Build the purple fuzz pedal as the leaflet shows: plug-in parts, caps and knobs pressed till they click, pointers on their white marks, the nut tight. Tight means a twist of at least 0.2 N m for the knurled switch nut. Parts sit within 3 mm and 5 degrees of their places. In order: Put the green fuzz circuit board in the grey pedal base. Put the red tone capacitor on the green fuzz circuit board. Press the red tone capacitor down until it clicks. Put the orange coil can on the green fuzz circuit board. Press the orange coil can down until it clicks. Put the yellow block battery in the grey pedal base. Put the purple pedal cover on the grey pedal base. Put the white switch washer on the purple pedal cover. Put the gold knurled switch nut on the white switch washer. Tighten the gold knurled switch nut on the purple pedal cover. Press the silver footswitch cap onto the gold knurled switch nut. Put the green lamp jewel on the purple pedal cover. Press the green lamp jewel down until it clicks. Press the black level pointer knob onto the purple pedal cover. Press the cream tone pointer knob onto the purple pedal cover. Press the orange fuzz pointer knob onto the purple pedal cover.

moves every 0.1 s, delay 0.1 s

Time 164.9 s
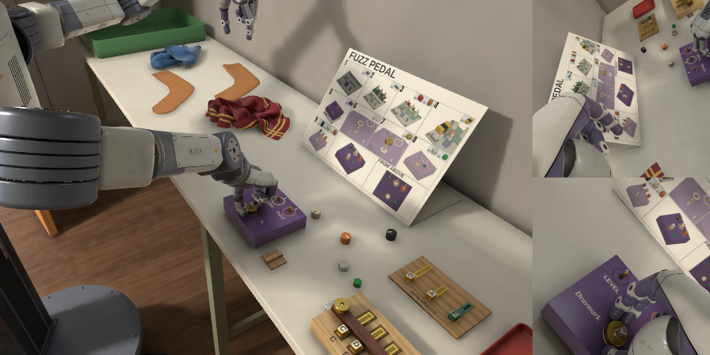C537 R492642416500600499559500581027t514525624i524568625m506568625r491540566l479539559e444555332 L482576508500600500422500562038t515489624i515417626m507456574r490460566l479461560e402570554

R500500499500474500500e498536487
R500501499500474500500
R500501499500471500500
R500500500500464500500
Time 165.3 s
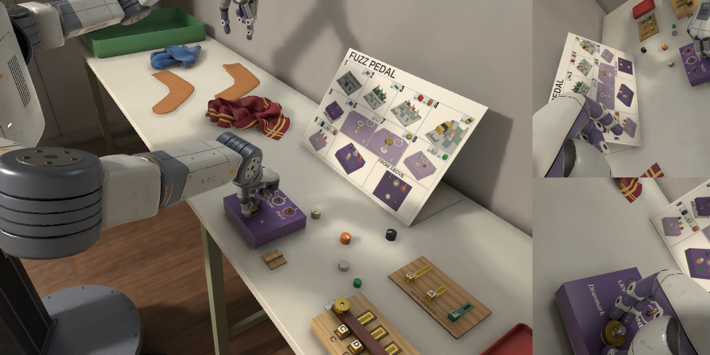C537 R492642416500600499526501597027t514525624i524568625m506568625r491540566l479539559e444568329 L482575508500600500422500562038t515489624i515417626m507456574r490460566l479461560e402570554

R500500500500458500500
R500500500500453500500e514521530
R500501501500448500500
R500500501500444500500e518510551
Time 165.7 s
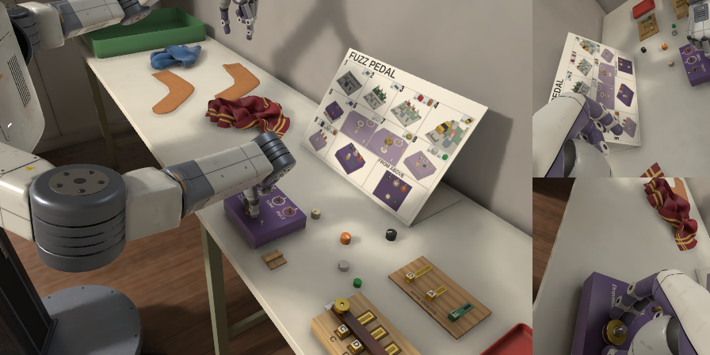C537 R492642415500600500463501593027t514525624i524568625m506568625r491540566l479539559e448577339 L483575508500600500422500562038t515489624i515417626m507456574r490460566l479461560e402570554

R500501501500443501500
R500499501500444500500e515500563
R500500501499444500500
R500500499498444499500
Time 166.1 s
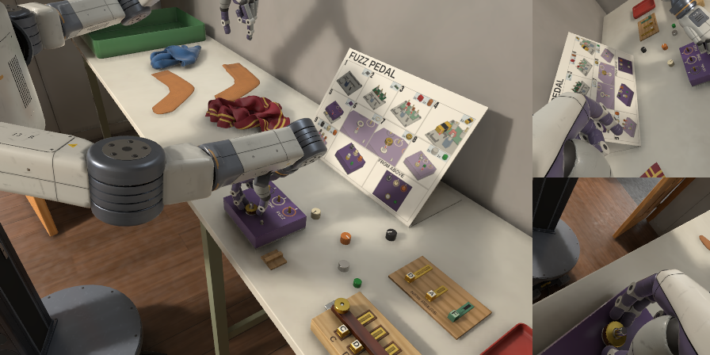C537 R492642416500600501408499540027t515525624i524568625m506568625r491540566l479539559e454579362 L483575508500600500422500562038t515489624i515417626m507456574r490460566l479461560e402570554

R500500500498446499500
R501499500498464499500
R501500500498484499500
Rt501501500
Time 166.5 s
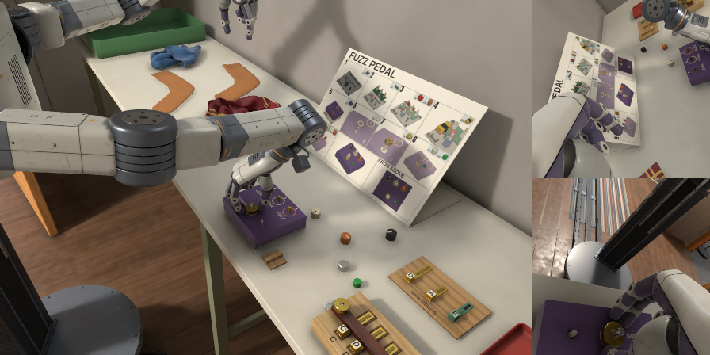C537 R492642416499600500401499489028t514525624i524568625m506568625r491540566l479539559e454579376 L483576508500600500422500562038t515489624i515417626m507456574r490460566l479461560e402570554

R501500499
hold
R501500500500500500500
hold
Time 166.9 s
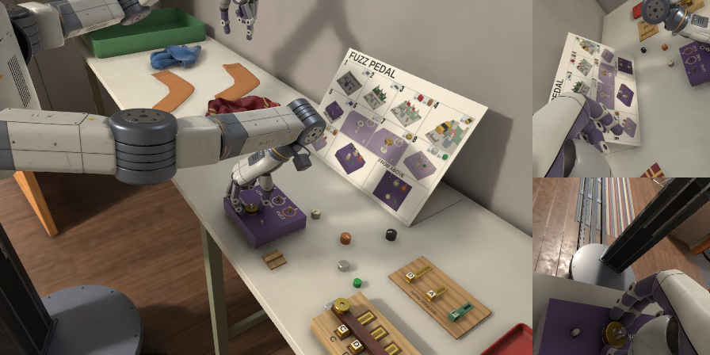C537 R492642416500600500401500489027t515526624i524568625m506568625r491540566l479539559e454579376 L482576508500600500422500562038t515489624i515417626m507456574r490460566l479461560e402570554

hold
R499500500500508500500t500505500i500495500m500495500e501497494
R499500500500518500500
R500500499500533500500t499500500i500495500m500495500
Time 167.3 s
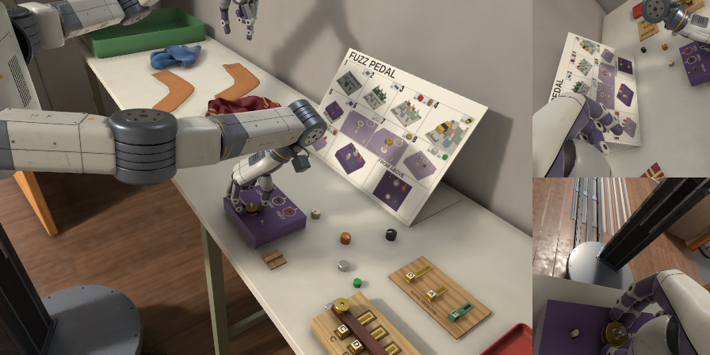C537 R492642416500600500400500500022t515527625i524564625m506564626r491540566l479539559e454578374 L482576508500600500422500562038t515489624i515417626m507456574r490460566l479461560e402570554

R500500499500546500500t500499500i500495500m500499500e499502455
R500500498500553500500t501505499i500498499m500498499
R501500499501553500500t501511498i499497499m500496498r500500498l500500499
R501500500501542500500t502515496i499495498m499493497r500500497l501500497e492499454
